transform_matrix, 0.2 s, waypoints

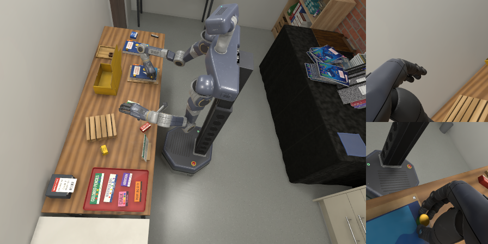R 455 -253 54, -1 0 -100, -71 70 1, 14, tips 15 31 124, 24 60 125, 6 61 125, -10 40 61, -21 40 56. L 440 299 329, 56 -14 -82, -80 20 -57, 96, tips 15 12 123, 21 -106 124, 4 -106 125, -13 -107 122, -28 -104 102. Base. Camera 182 912 1322, -4 -53 -85, -98 -16 14
right matrix: -0.702 -0.712 -0.008 0.455 -0.712 0.702 0.004 -0.253 0.003 0.009 -1.000 0.054; gripper: 0.014; thumb: 0.015 0.031 0.124; index: 0.024 0.060 0.125; middle: 0.006 0.061 0.125; ring: -0.010 0.040 0.061; little: -0.021 0.040 0.056
left matrix: -0.243 -0.795 0.556 0.440 -0.970 0.200 -0.138 0.299 -0.002 -0.572 -0.820 0.329; gripper: 0.096; thumb: 0.015 0.012 0.123; index: 0.021 -0.106 0.124; middle: 0.004 -0.106 0.125; ring: -0.013 -0.107 0.122; little: -0.028 -0.104 0.102
base: 0.000 0.000 0.000

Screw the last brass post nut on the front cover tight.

right matrix: -0.943 -0.332 -0.006 0.454 -0.333 0.943 0.007 -0.253 0.003 0.009 -1.000 0.055; gripper: 0.000; thumb: 0.016 0.040 0.122; index: 0.023 0.055 0.124; middle: 0.006 0.056 0.123; ring: -0.010 0.040 0.058; little: -0.021 0.041 0.054
left matrix: -0.243 -0.795 0.556 0.439 -0.970 0.201 -0.137 0.298 -0.003 -0.573 -0.820 0.329
